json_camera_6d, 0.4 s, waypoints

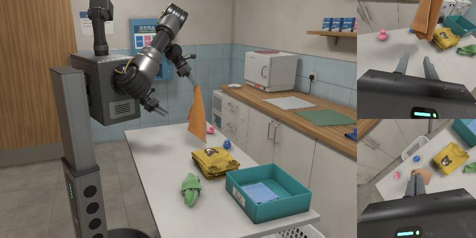R 90 -194 1550, 57 79 23, -13 37 -92, 3. L -83 -37 1698, 85 52 -11, -31 33 -89, 38. Base. Camera 1533, -2 -94 -34
{"right": {"position": [0.090, -0.194, 1.550], "rotation": [0.814, -0.490, -0.311, -0.131, 0.367, -0.921], "gripper": 0.003}, "left": {"position": [-0.083, -0.037, 1.698], "rotation": [0.432, -0.787, -0.440, -0.313, 0.327, -0.892], "gripper": 0.038}, "base": [0.000, 0.000, 0.000]}

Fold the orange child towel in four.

{"right": {"position": [0.090, -0.194, 1.550], "rotation": [0.814, -0.490, -0.313, -0.133, 0.367, -0.921], "gripper": 0.000}, "left": {"position": [-0.083, -0.037, 1.698], "rotation": [0.432, -0.787, -0.440, -0.313, 0.327, -0.892], "gripper": 0.038}, "base": [0.000, 0.000, 0.000]}
